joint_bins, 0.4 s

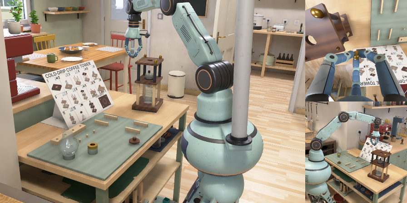R joints 55 36 63 5 78 -86, 356 -486 337, 0 1 -100, 86 51 0, 11, tips 0 -13 145, 12 8 146, -11 6 146. Torso joints 309. Base. Camera 217 1182 657, 1 -94 -33, -100 -3 4

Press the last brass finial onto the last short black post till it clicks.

143 145 101 129 140 130 32 128 129 128 127 127 127 128 127 127 128 128 128 128
